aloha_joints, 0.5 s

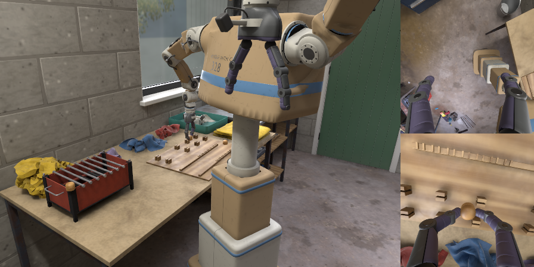R joints -9 78 -118 77 37 -2 62, -120 -594 88, 0 0 -100, 84 55 0, 22, tips 0 -18 144, 0 21 146. L joints 157 42 -135 110 -84 44 -129, 320 360 560, 0 0 -100, 0 -100 0, 126, tips 0 75 146, 0 -74 147. Torso joints 724. Base. Camera 698 751 672, -52 -79 -34, -84 55 1
[2.740, 0.729, -2.355, 1.912, -1.459, 0.774, -2.256, 1.00, 0.000, 0.075, 0.146, 0.000, -0.074, 0.147, -0.162, 1.359, -2.056, 1.348, 0.638, -0.036, 1.090, 0.18, 0.000, -0.018, 0.144, 0.000, 0.021, 0.146, 0.724, 0.000, 0.000, 0.000]

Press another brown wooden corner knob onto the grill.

[2.741, 0.731, -2.355, 1.914, -1.460, 0.775, -2.256, 1.00, 0.000, 0.075, 0.146, 0.000, -0.074, 0.147, 0.167, 1.596, -1.816, 1.523, 0.084, 0.070, 1.030, 0.06, 0.000, 0.018, 0.123, 0.000, -0.031, 0.107, 0.724, 0.000, 0.000, 0.000]
